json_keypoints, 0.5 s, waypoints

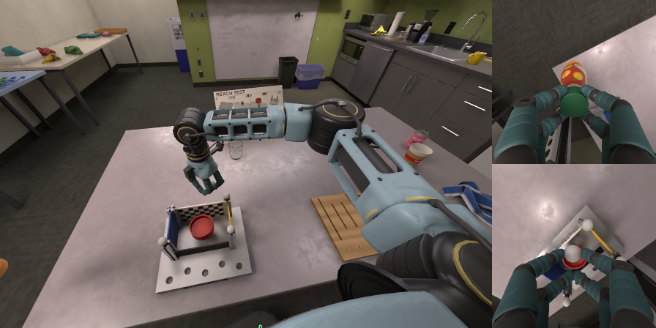R 487 -71 989, -1 -1 -100, -86 -50 1, 20, tips 18 -19 130, 19 17 131, -19 5 129, -19 -6 129. L 491 471 1146, 0 0 -100, 74 -67 0, 16, tips 19 16 130, 19 -16 130, -19 -13 130, -19 12 130. Base. Camera 129 -33 1430, 64 -31 -71, -43 -90 0
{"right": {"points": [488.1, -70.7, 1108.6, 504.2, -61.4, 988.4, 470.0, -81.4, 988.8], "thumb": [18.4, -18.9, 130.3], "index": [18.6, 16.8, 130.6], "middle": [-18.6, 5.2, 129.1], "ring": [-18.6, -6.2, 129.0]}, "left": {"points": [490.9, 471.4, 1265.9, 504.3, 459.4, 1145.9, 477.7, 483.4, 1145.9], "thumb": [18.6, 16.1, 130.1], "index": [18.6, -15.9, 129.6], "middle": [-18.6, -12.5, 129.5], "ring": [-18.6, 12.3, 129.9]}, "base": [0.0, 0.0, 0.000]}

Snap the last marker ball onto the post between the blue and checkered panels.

{"right": {"points": [523.3, 60.1, 1099.2, 532.5, 68.5, 979.2, 514.5, 51.4, 979.2], "thumb": [18.4, -9.2, 127.2], "index": [18.6, 1.1, 124.7], "middle": [-18.6, -6.3, 123.3], "ring": [-18.6, 4.7, 124.0]}, "left": {"points": [490.6, 471.2, 1267.8, 498.2, 464.2, 1147.8, 483.0, 477.9, 1147.8], "thumb": [17.4, -8.8, 117.2], "index": [25.6, 20.1, 105.1], "middle": [-10.6, 15.5, 112.5], "ring": [-10.6, -16.7, 111.9]}, "base": [-0.1, 0.2, 0.000]}
